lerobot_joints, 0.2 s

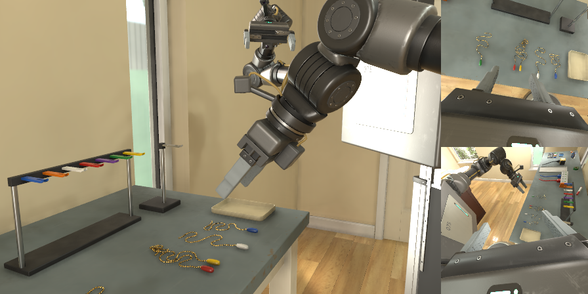R joints 89 67 -22 140 -61 36 -57, 341 -203 423, 26 85 -45, 96 -27 6, 110. L joints 84 53 -66 118 -72 -8 -71, 563 235 172, 46 -42 -78, -68 -73 0, 64. Torso joints 698. Camera 724 793 333, -23 -96 -18, -97 24 -1
{"right_j1.pos": 88.8, "right_j2.pos": 67.3, "right_j3.pos": -22.2, "right_j4.pos": 139.6, "right_j5.pos": -60.7, "right_j6.pos": 35.9, "right_j7.pos": -57.4, "right_grip.pos": 100, "left_j1.pos": 83.6, "left_j2.pos": 53.2, "left_j3.pos": -65.6, "left_j4.pos": 117.8, "left_j5.pos": -72.4, "left_j6.pos": -8.4, "left_j7.pos": -70.8, "left_grip.pos": 58, "t1.pos": 698.3}

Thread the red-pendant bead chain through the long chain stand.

{"right_j1.pos": 88.8, "right_j2.pos": 67.2, "right_j3.pos": -22.2, "right_j4.pos": 139.6, "right_j5.pos": -60.7, "right_j6.pos": 35.8, "right_j7.pos": -57.4, "right_grip.pos": 100, "left_j1.pos": 82.3, "left_j2.pos": 52.9, "left_j3.pos": -65.9, "left_j4.pos": 117.5, "left_j5.pos": -71.5, "left_j6.pos": -9.5, "left_j7.pos": -71.5, "left_grip.pos": 22, "t1.pos": 698.2}
